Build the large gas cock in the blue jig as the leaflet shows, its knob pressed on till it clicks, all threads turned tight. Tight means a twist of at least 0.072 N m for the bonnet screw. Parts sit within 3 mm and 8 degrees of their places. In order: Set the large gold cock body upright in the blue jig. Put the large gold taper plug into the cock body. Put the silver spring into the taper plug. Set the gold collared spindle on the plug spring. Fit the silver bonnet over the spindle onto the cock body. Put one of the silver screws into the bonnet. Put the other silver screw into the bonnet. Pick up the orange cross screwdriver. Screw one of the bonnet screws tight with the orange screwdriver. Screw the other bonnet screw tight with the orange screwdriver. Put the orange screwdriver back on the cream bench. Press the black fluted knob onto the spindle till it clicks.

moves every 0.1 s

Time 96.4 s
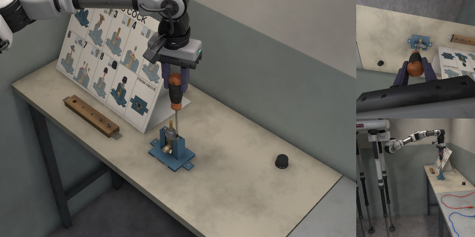C544 R494696478501600499411502546031e404648488

R500503500500561500500e502505501
R501503500500562500500
R501503500501562500500e503510502
R501503500500562500500
R500503500500562499500e502510502
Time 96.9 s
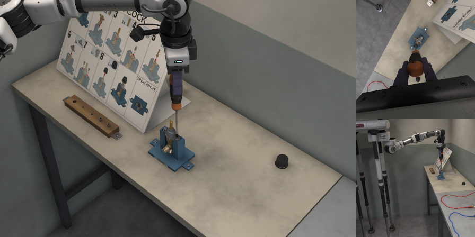C544 R494696478500600499501501600031e405652489

R500503500500562500500
R501503500500562500500e502511502
R501503500500562500500
R500503500500562500500e502508501
R500503499500562500500e501502500
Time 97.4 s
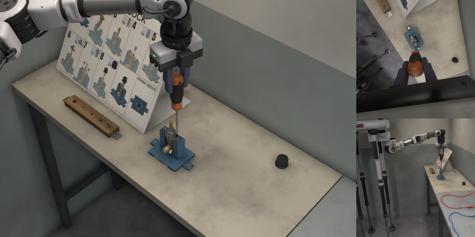C544 R494696478499600501590500545031e407657489

R500503500500562500500e498493499
R500503500500562500500
R500503500500562500500e500504501
R500503500500562500500
R500503500500562501500e501507501
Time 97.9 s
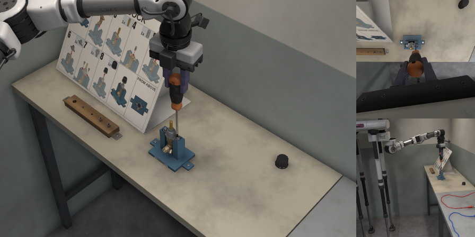C544 R494696478500600501580501440031e406657490

R500503499500562500500
R500503500500561500500e502507501
R500503500500557500500
R500503500500538501500
hold
